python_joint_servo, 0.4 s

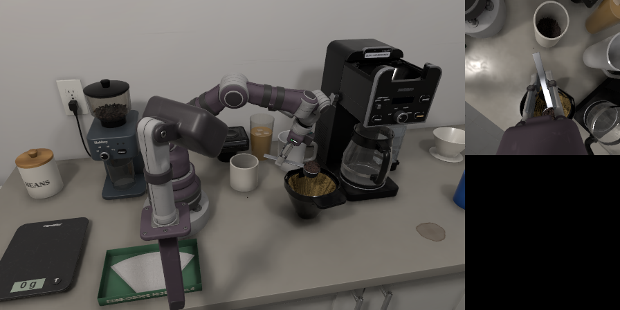R joints 25 47 18 66 -36 86 54, 275 -1 156, -25 32 -91, 50 85 16, 11. Camera 32 -668 601, 15 84 -53, 98 -17 0
arm.servo_j([0.441, 0.824, 0.317, 1.146, -0.635, 1.506, 0.944])
arm.gripper.move(0.011)

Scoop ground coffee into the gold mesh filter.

arm.servo_j([0.767, 1.102, 0.804, 0.991, -0.531, 1.663, 0.949])
arm.gripper.move(0.000)
